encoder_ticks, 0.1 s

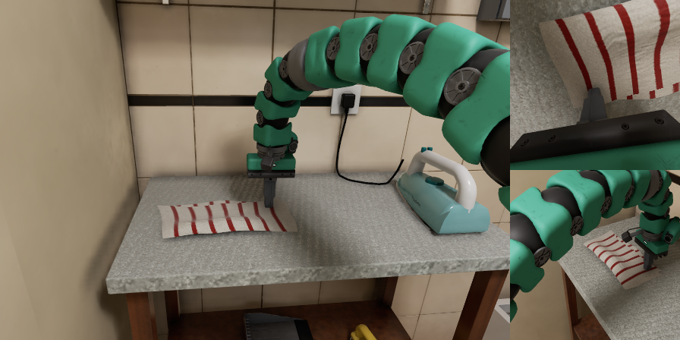R joints 5 19 12 11 -12 25 24, 662 -240 14, 0 1 -100, 73 69 0, 0. Torso joints 259. Camera 246 357 393, 57 -73 -38, -78 -62 3
2101,2268,2184,2174,1907,2337,2325,0,259

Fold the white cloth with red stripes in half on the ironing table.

2106,2263,2185,2182,1900,2331,2328,0,259
